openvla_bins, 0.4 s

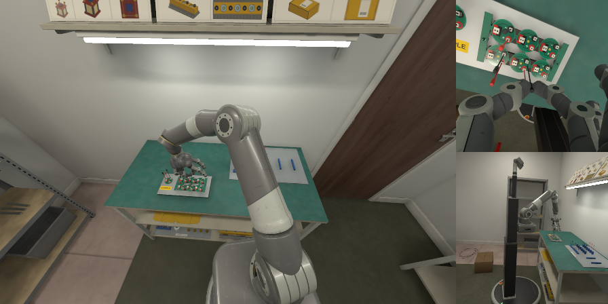R -231 130 887, 11 67 73, 97 -24 8, 0, tips 0 -14 175, 30 94 176, 0 10 177, -30 96 176. Base. Head -7 46. Camera 896, 0 -70 -72

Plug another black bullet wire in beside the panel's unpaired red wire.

128 131 134 128 128 128 0 128 128 128 128 128 128 128 128 128 128 128 128 128 128 128 128 128
